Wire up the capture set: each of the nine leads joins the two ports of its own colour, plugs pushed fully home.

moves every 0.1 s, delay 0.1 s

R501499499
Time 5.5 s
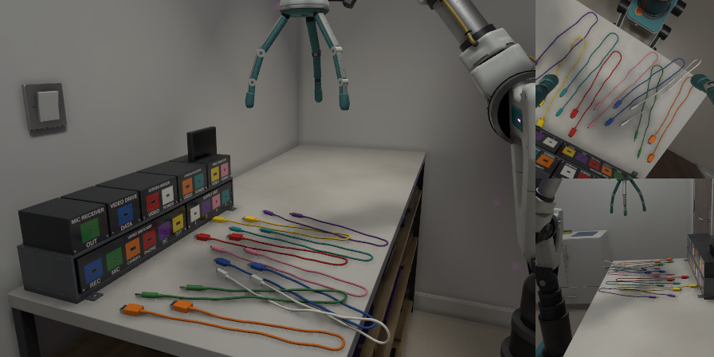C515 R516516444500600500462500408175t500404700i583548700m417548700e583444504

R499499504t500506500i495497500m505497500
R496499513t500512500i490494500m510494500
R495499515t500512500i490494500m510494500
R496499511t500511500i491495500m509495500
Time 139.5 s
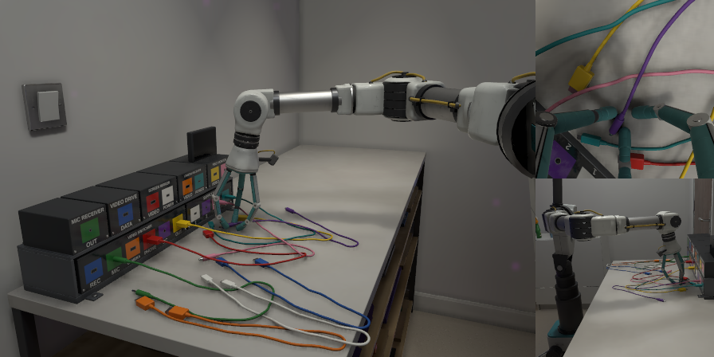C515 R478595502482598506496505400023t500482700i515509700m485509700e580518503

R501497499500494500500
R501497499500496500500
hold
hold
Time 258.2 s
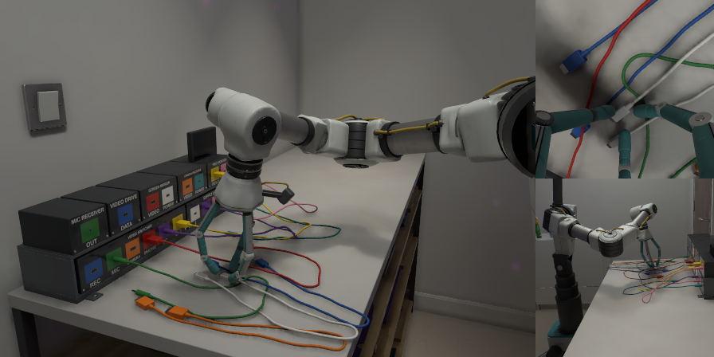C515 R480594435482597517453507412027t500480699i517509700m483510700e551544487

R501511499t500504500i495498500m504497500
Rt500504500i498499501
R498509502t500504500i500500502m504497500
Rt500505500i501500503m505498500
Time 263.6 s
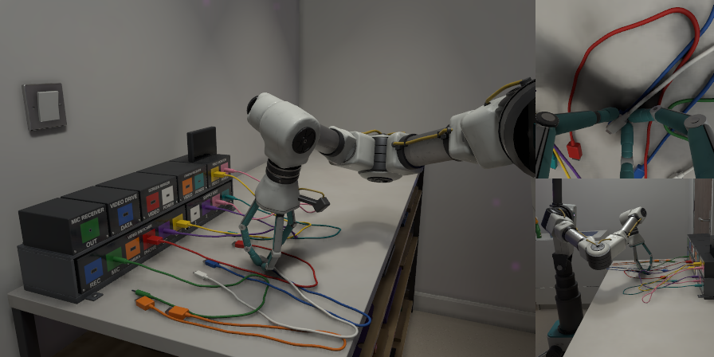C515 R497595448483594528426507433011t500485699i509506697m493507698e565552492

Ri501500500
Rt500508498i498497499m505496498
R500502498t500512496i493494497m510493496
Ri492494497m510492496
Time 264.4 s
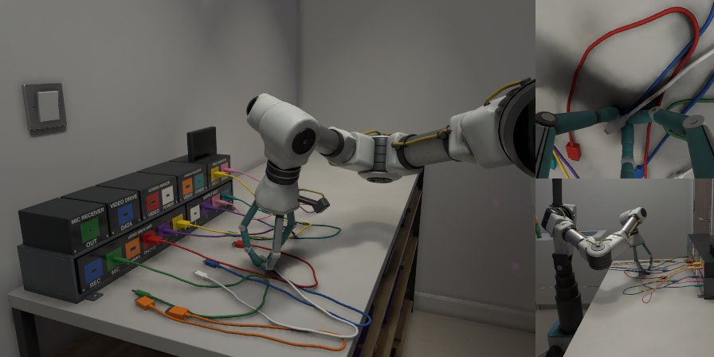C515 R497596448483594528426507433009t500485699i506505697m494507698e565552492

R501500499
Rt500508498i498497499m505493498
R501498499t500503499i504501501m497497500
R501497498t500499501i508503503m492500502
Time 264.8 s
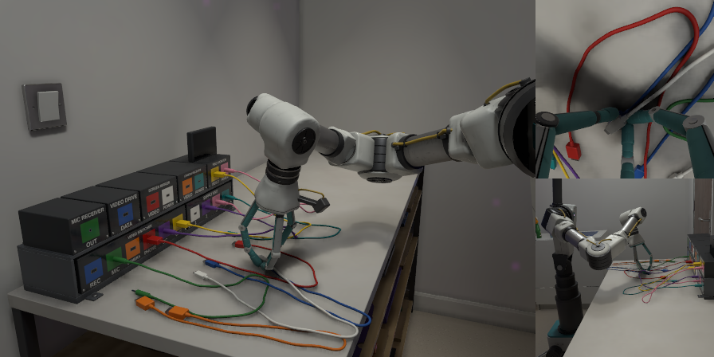C515 R497595448483594528426507433010t500485699i507505697m494508698e565552492

Rt500498501i508503503m491501502
R500497498i508503502m492501501
R500498499i506502502
Rt500506500i498498501m504497500
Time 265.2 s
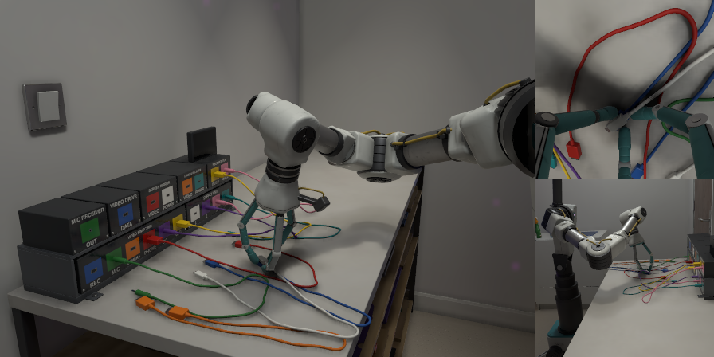C515 R497595448483595528426507433021t500483700i514508699m485508699e565552492

Rm504498500
Rt500506499i496498500m504498500
Ri496498499m504498499
Rt500509497i491494497m509495497
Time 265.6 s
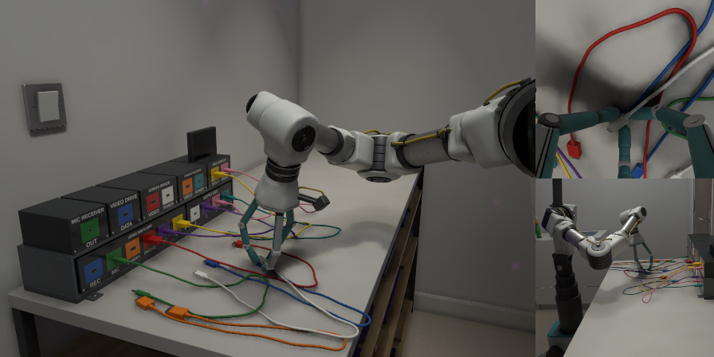C515 R497595448483595528426507433015t500487700i511507700m487507700e565552492

Rt500513495i487491494m514492494
Rt500514495i487491494m515491494
hold
hold
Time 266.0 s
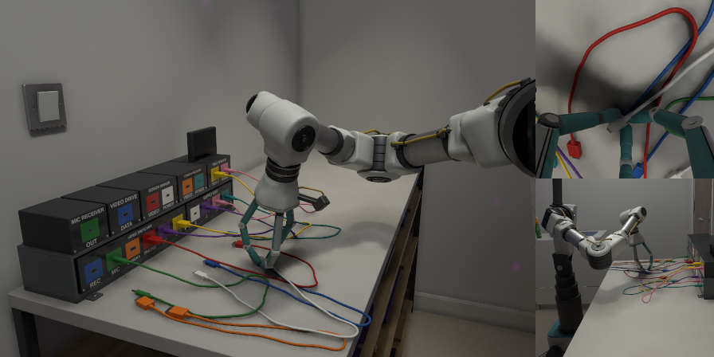C515 R497595448483595528426507433009t500488699i507506698m491507698e565552492

hold
R500495499
R500490499500499500500
R499481501t500511496i492493496m509492496e500487505
R498474503t500509497i494495497m506493497e499480507
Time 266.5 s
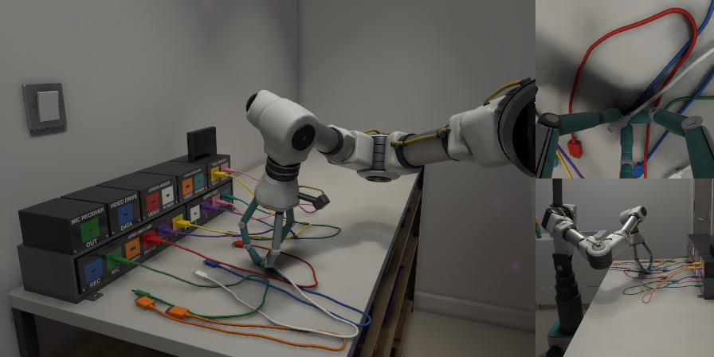C515 R497593448483595528427507432008t500488699i506506698m492508698e564551492

R495468512500497500500e504470511
R489467523500493500500e512464515
R482473536500487500500e523468518
R477482546501482501500
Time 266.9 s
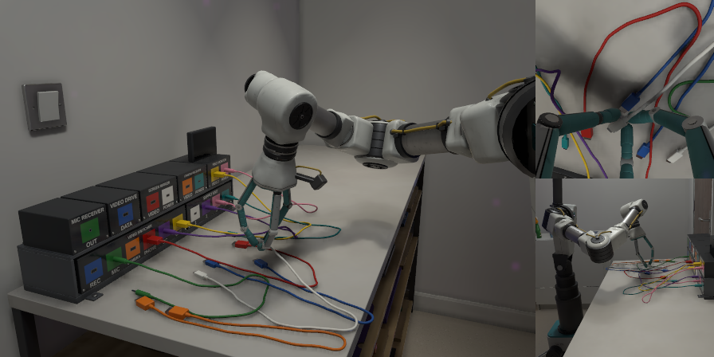C515 R495584452482595527429507430009t500488699i507506698m492508698e565543495

R474491550501478501500
R473495550501477501500
R473497548501476501500
R473499547501476502500
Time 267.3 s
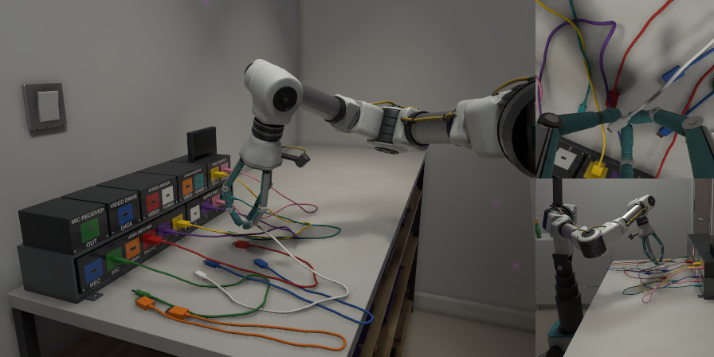C515 R485580470475594522450507414009t500488699i506506698m492508698e575536500

R472500549501477502500
R470502551502478502500
R471507548502482501500
R473512541501487501500
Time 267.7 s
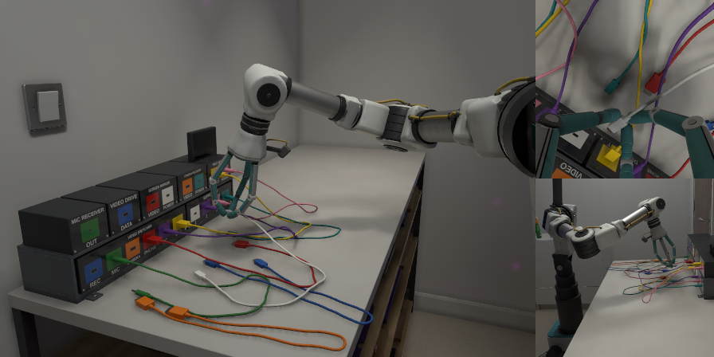C515 R474581487469594515474507404009t500488699i506506698m492508698e579536501

R479516528501493501500t500511497i492493497m509492497
R485517517t500510497i494494497m507493497
R493512507t500509497
R498506502
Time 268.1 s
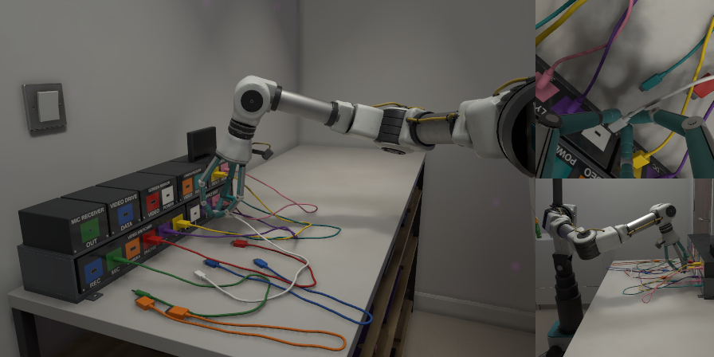C515 R467586497467594513483507402009t500488700i506506698m492508699e577538500

R500501499i494494498
hold
hold
hold
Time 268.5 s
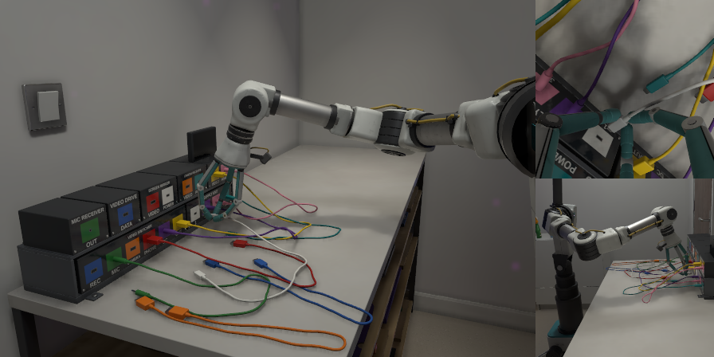C515 R467588497467594513483508402009t500488699i507506699m492508699e577538500

R497498499506501502500
R493497500511501504500
R491497500511501504500
R491497501
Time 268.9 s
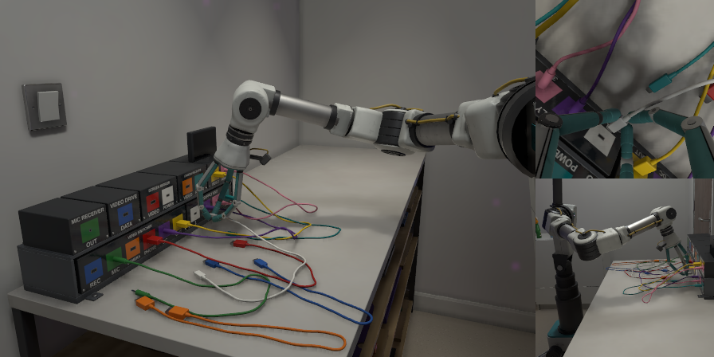C515 R465587498465591520482514403009t500488699i507506699m492508699e576538500

R493498502
R494499502
R495499501500501500500
R496498500
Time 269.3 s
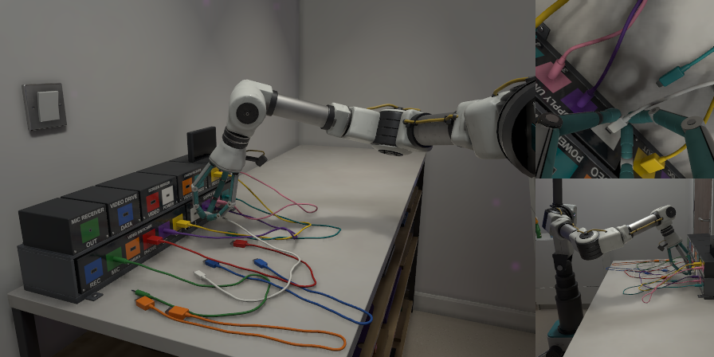C515 R462587499464590523481517403009t500488699i507506699m492508699e574538499

hold
R499498499501501500500
hold
Rt500511497i491493496m508492497
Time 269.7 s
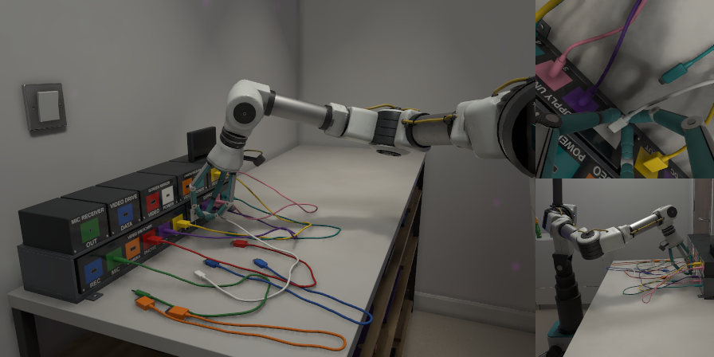C515 R462587499464590524480517404009t500488699i507506699m492508698e574538499

Rt500512496i490493495m510491496
Ri489492495
Rt500516494i485490493m514488493
R499499499500501500500i484490493m515487493
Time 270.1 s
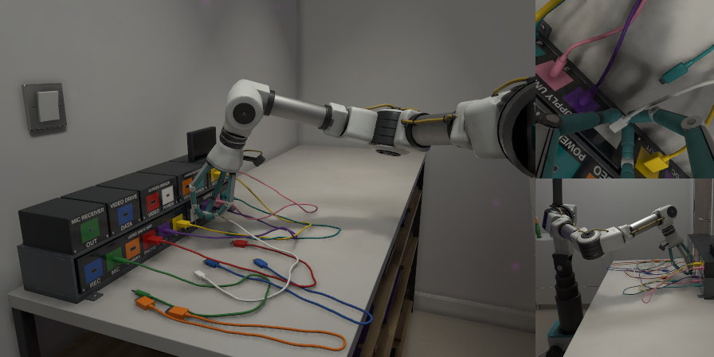C515 R462587499464590525479518404008t500489699i507505699m493508698e573538499

R498498499499502500500t500516494
R496498499500503500500
R495498500500503500500
R495499500500503501500
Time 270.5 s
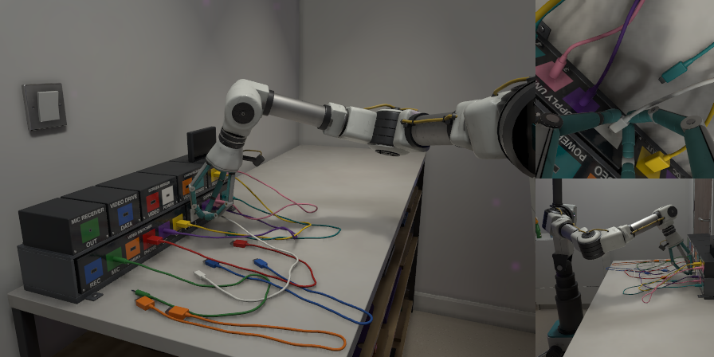C515 R461587499465590525477518404007t500489699i507505699m495509698e572538499

R494499500500503501500
R495500500
R495499499500502500500
hold
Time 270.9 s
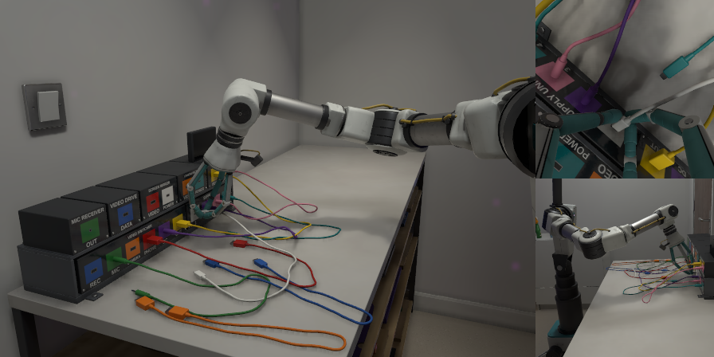C515 R460587500466590526474517405005t500490699i506502698m498510697e571538498

hold
Rt500510497i492497497m506489496
R501498499t500506499i498500499m501492499
Rt500500502i501503504m495495503
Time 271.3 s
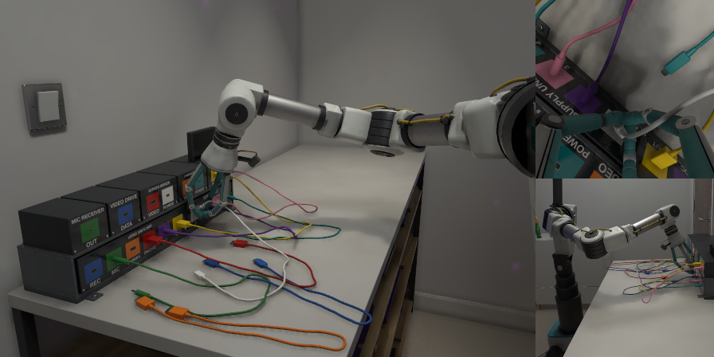C515 R459587500466590526473517405000t500493698i501499696m500508696e570538498

Rt500502501m496495503
Rt500499501m498494502
Ri496498500m504495499
Rt500501499i503502499m499498499
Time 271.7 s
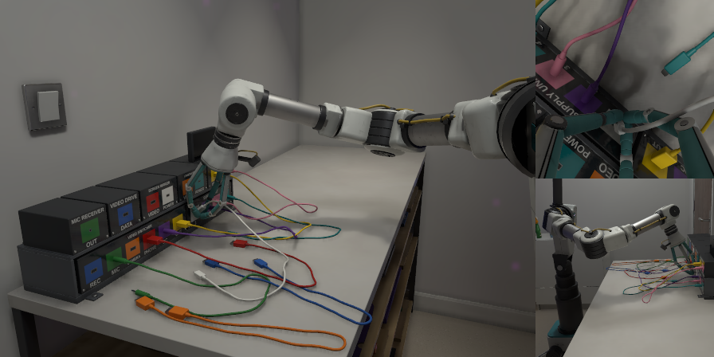C515 R459587500466590526473517405002t500491700i504502700m494505701e570538498

Rt500499499i505504499m497500499
R501499498t500502499i503503499m499499499
R502500498t500496500i505504500m495501500
R504500498t500496500m494502500
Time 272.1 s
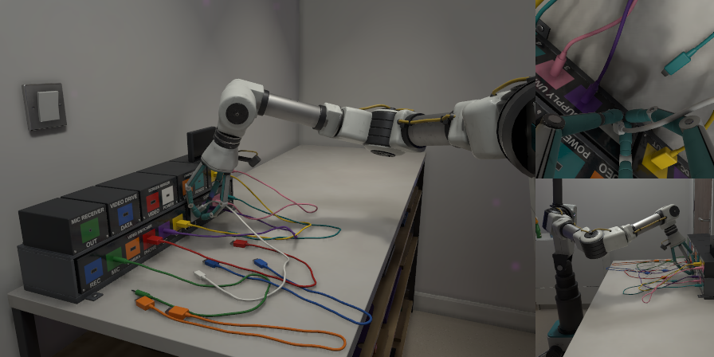C515 R459587500466590526473517405005t500490699i507504699m493505699e570538498

R505499498t500495500m494502500
R505498498t500499500m495502500
Ri501500500m498501500
R502499498i500499500m501500500
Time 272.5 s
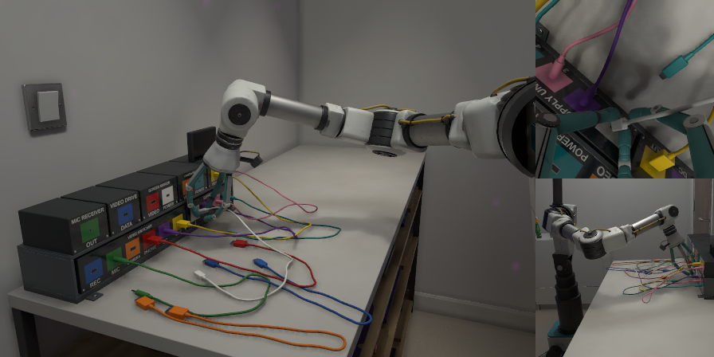C515 R461587499466590526473517405015t500486700i511507699m487507699e571538498

Rt500504498i495496498m506497498
hold
Rm505497499
Rt500501500
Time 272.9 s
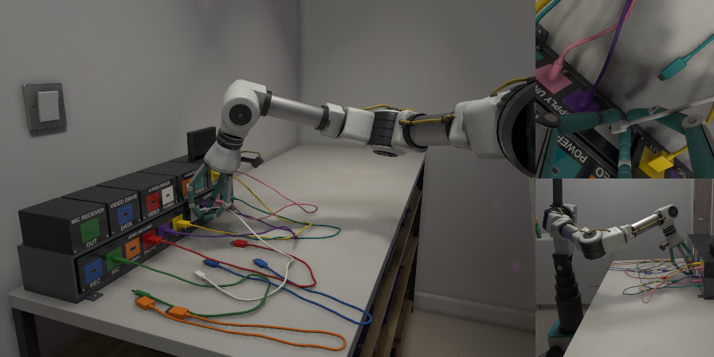C515 R461587499466590526473517405006t500490698i507503698m492505698e572538498

hold
R502499498t500501500i499500500
R506500495t500502500m501499499
R509502492
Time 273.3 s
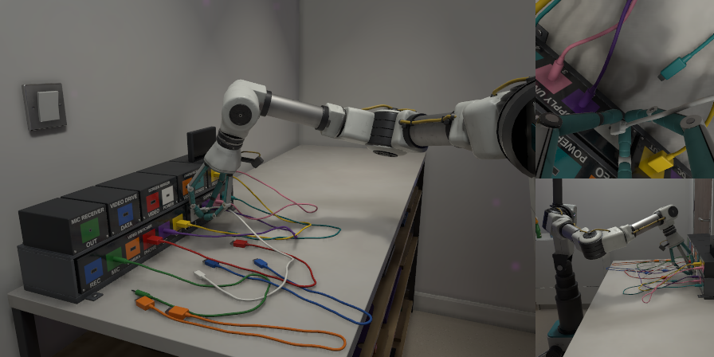C515 R461587499466590526473517405004t500490698i506503697m493504698e572538499

R510503490499501500500i499499500
R510505489498501499500t500501500m501499500
R509506488496503498500
R508507488494504497500t500501500i499499500m502499500
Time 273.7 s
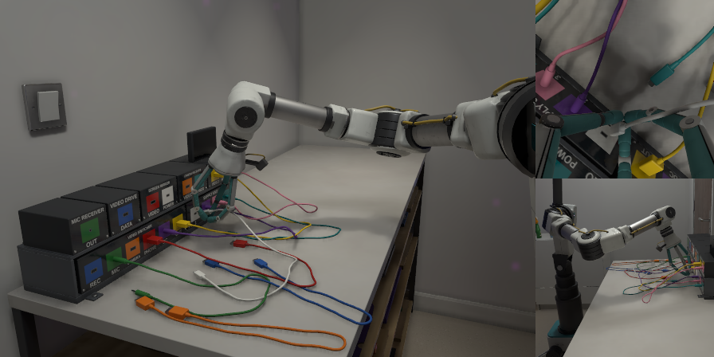C515 R464589497466591526472517405002t500491698i505503698m493504698e574539499

R507508488493504496500i498499500e497501499
R506509489494504496500i499500500m501500500
R505510492495503497500
R504509494496502498500m500500501
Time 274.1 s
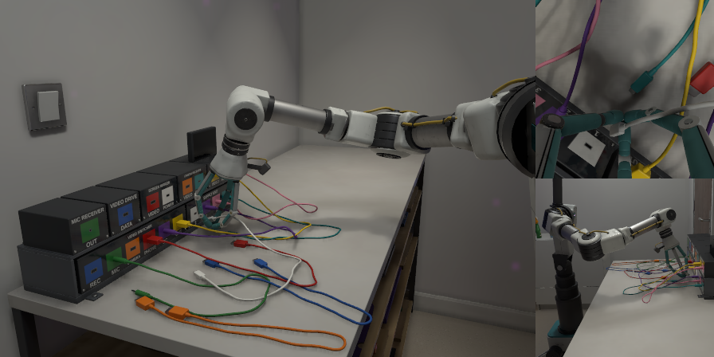C515 R467593492472594520468511406001t500492698i505503698m494503698e573540499

R503505496498501499500i500500501
R501501497t500500501m499500500
hold
hold
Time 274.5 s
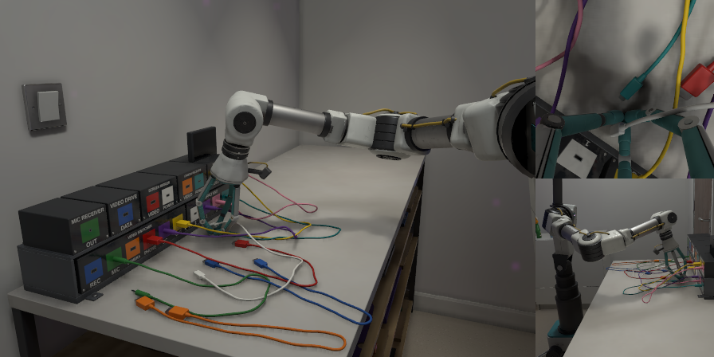C515 R468595491473595518467509406002t500492699i505503699m493504699e573540499

Rt500501500m501500500
hold
Rt500499500i502501500m499501501
Rt500495500i505503500m496502501
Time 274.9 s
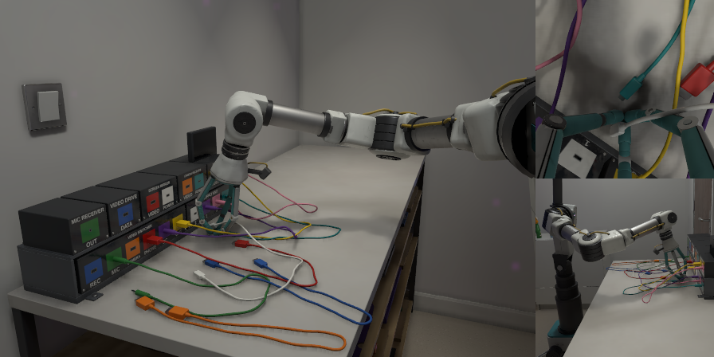C515 R468595491473595518467509406002t500492699i505503699m493504699e573540499

Rt500493500i507504500m494503500
Ri506504500m495503500
Rt500497500
Rt500498500i504502500m498501500
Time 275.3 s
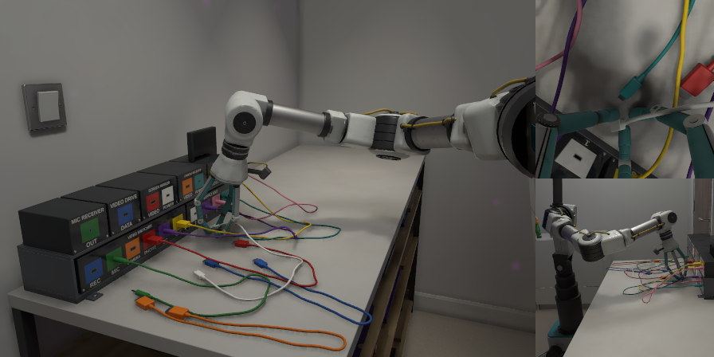C515 R468595491473595518467509406016t500485699i511507699m487507699e573540499

R500498499499500498500t500494500i509504501m494503500
R500498500497500496500i510505501
R499498499496500495500i509505501
R499498499496500494500i507504501
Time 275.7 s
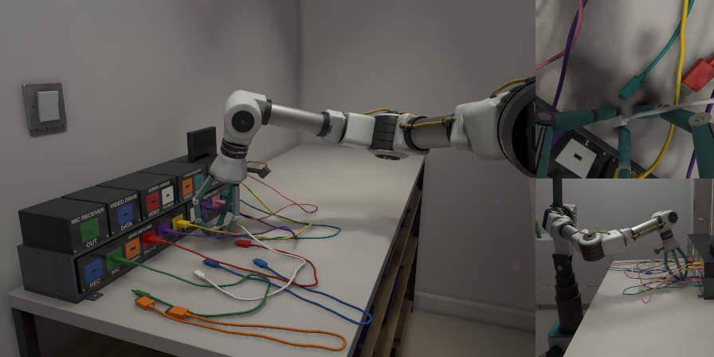C515 R467595491475595517467508406026t500480699i516509699m483510699e572540498

hold
R500498497
R500497498
Ri503502502
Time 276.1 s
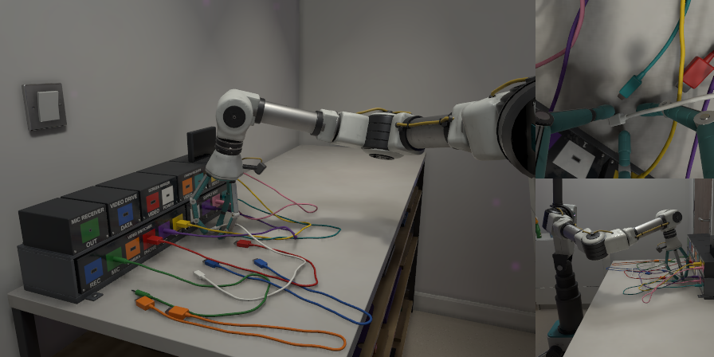C515 R467595491480597513468506406031t500479699i520511699m481510699e569540497

R500497499
Ri500500501
hold
Ri499500500
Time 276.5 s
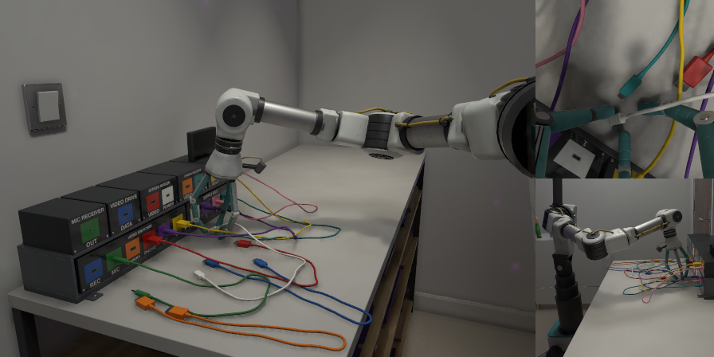C515 R467594491480597513468506406032t500479699i522512700m481510699e568540497

Ri498499500
R501498499i498499500
Ri498499499
Ri498499499
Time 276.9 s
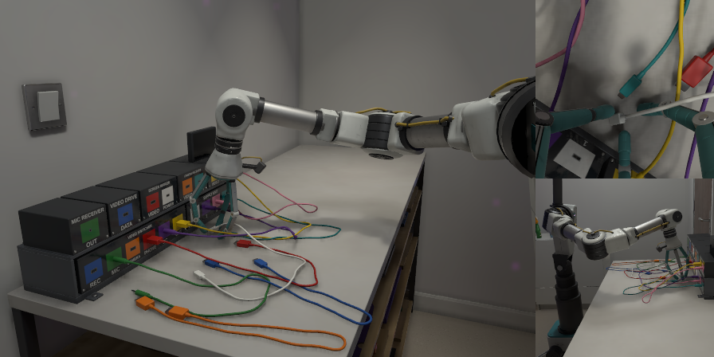C515 R467594491480597513468506406031t500479699i520512700m481510699e568540497

hold
R501498499
hold
hold
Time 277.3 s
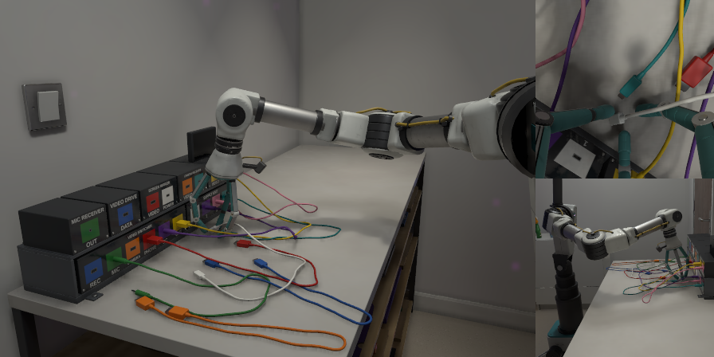C515 R467594491480597513468506406030t500479699i519511699m481510699e569539497

hold
R501498498500502500500t500499500i501500500m499501500
R500498497500508500500t500498500i502501500m498501500
R500497496500515500500t500497500m498502500
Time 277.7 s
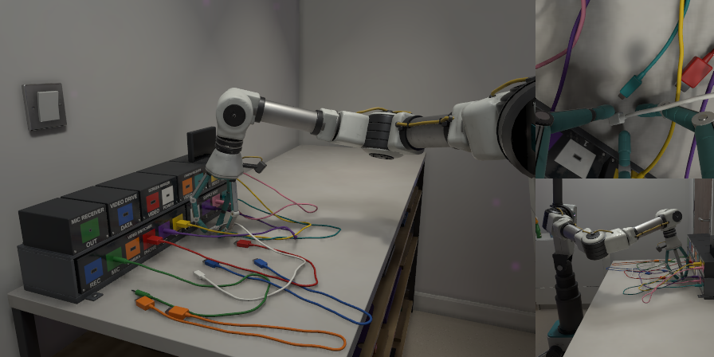C515 R468594491480597514466506406031t500478699i519511699m481511699e568539497

R500497495500521500500
R500496494500523500500
R501494494500522500500
R501492494500521500500
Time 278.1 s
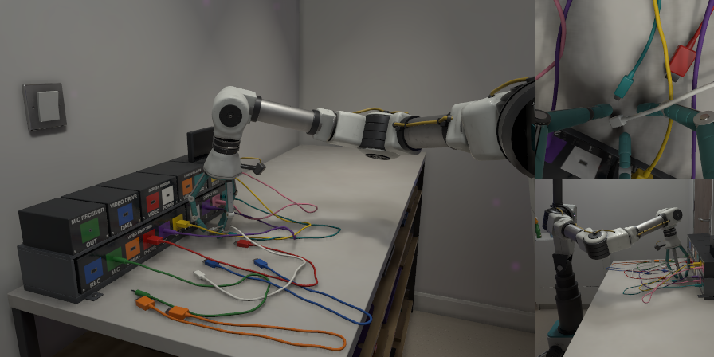C515 R468593490484597518446506416035t500476699i521512699m479512699e565539496

R502491495500517500500
R501491495501513500500
R501493497
hold
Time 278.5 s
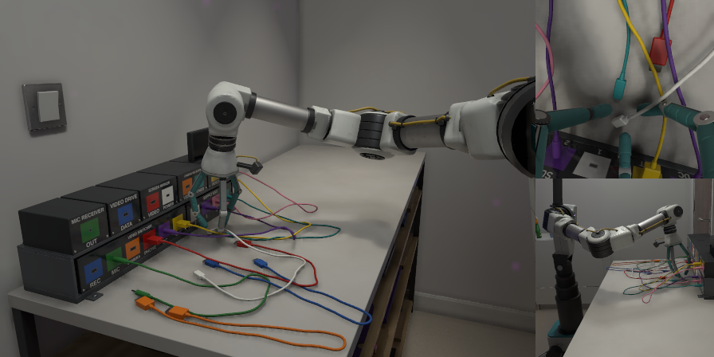C515 R468591489487597521430506428035t500476699i521512699m479512699e562539495

R501497499500501500500
hold
hold
R499501498498503499500t500499500i501501500m499500500
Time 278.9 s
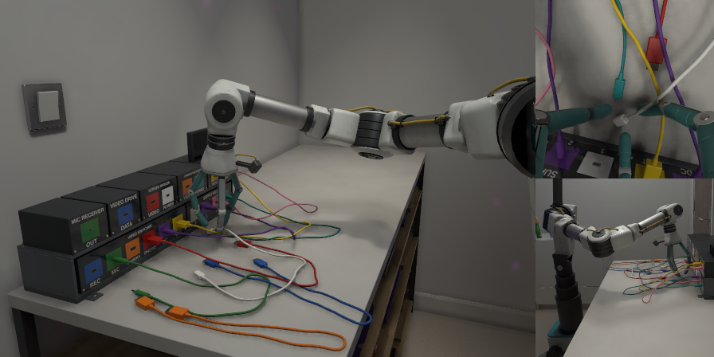C515 R468590489488597521429506430035t500476699i521512699m479512699e562539495

R497504497497506498500
R495507496496508498500
R495508496496509498500
R496507497497508498500
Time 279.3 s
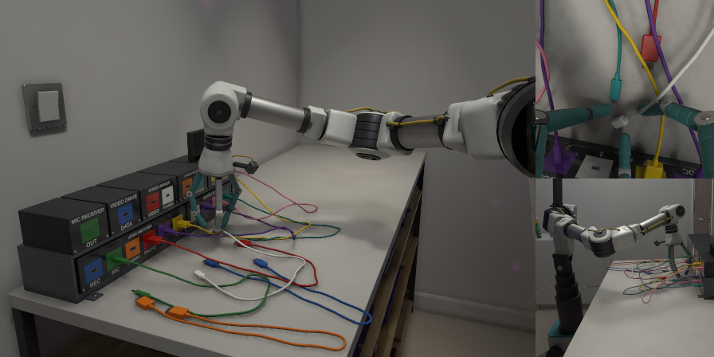C515 R467592488490598519426505433037t500475700i522512700m478512699e560539493

R497505498498506499500
R498503498
R500501499499502500500
hold
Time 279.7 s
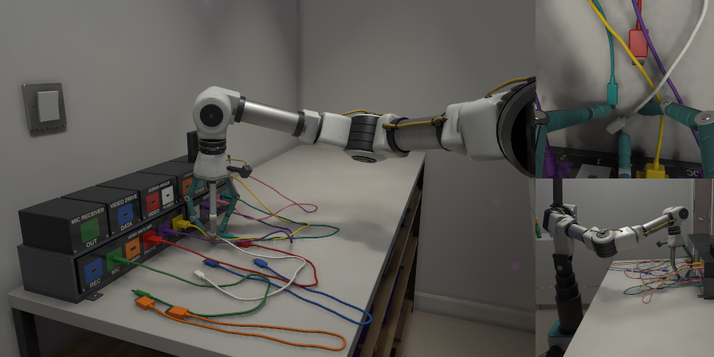C515 R466594488493598516421505439037t500475699i522512700m478512699e557540492

hold
hold
R499499499501499501500t500503499i496498499m503498499
R497498500503498501500t500508498i490494497m510494497
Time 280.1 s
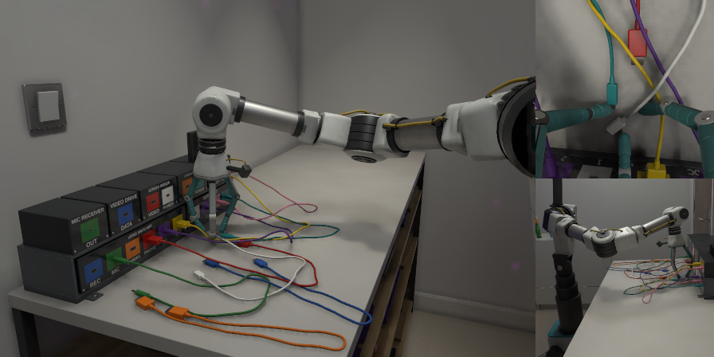C515 R466594488494599516420504440037t500475699i521512699m479512699e557540492

R495499501504496502500t500518495i477487492m523487492
R495499502505495502500t500530489i464479483m536479483
R496500502504496502500t500495502i507504503m493504503
R498500502503497502500t500488505i515509506m485508506
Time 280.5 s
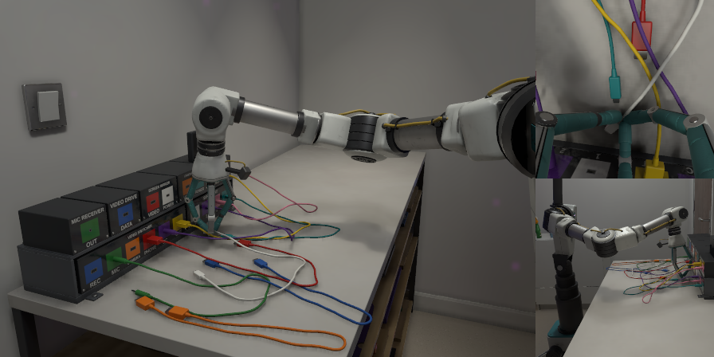C515 R464594489491597520423506436001t500489695i505502694m497503693e557540492

Rt500485506i518511507m483509507
Rt500494502i513508504m493504503
Rt500500499i508505502
Rm500500499
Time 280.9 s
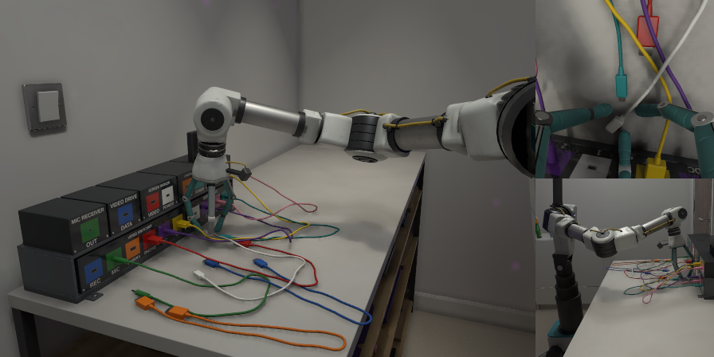C515 R464594490489597521424506435032t500478699i520512700m481511700e558540492

Rt500502499
Rt500501500i506503501
R500499498499498499500t500499500i500499500
R501498497497496498500t500504499i493495498m506496499
R501498497494493497500t500510497i485491495m513492496
R501498497492491496500t500516495i479488492m520488493
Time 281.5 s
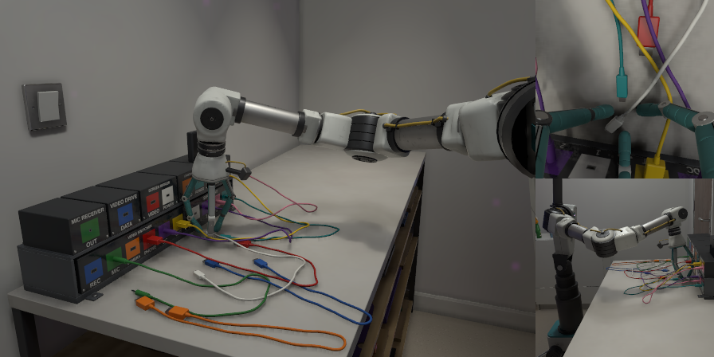C515 R464594489490598519426505433026t500480699i517509699m484509699e558540492

R501498498492491496500t500514496i482490493m518490493
R501498498495494497500t500493503i510506504m491506504
Rt500490504i514508505m486508505
Rt500489504i516508505m486508505
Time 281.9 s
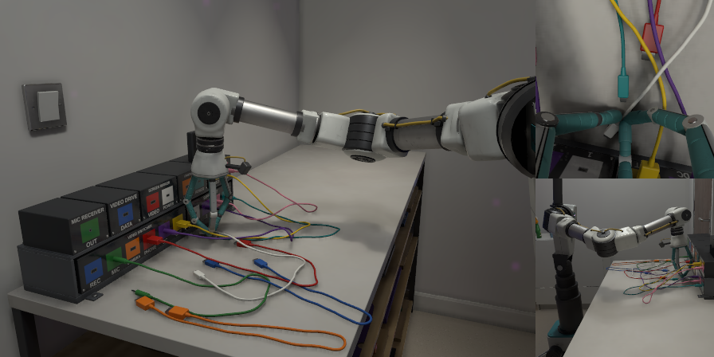C515 R464594488493599510433503426009t500486698i508505697m492505697e557540492

Rt500502501i499499501m501499501
Ri496497500m504498500
Rt500507499i494497499m505497500
Rt500506500i495497500m504497500
